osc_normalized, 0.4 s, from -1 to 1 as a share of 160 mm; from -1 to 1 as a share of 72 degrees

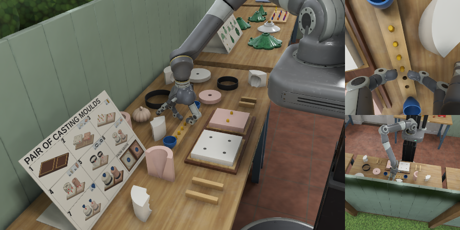R 551 -87 861, 0 -1 -100, 98 -17 1, 22, tips 0 -24 157, 30 125 157, 0 21 160, -30 124 157. Base. Camera 1 896 1619, 44 -72 -54, -87 -49 -7

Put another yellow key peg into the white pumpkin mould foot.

[0.000, 0.001, -0.032, 0.006, 0.004, 0.000, 0.71, 0.000, 0.000, 0.000, 0.000, 0.000, 0.000, 0.000, 0.000, 0.000, 0.000, 0.000, 0.000, 0.000, 0.000, 0.000]
